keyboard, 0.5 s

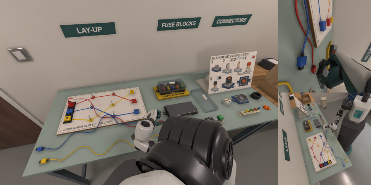R 129 627 374, 74 64 19, -25 0 97, 11, tips 15 29 123, 16 66 124, 7 43 73, -10 40 65, -21 39 59. Base. Head -52 45. Camera 680, 0 71 70, 100 0 0

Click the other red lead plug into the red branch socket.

> d7 f33 w7 e9 z7 thumb -1 -10 3 index -2 9 3 middle 0 0 2
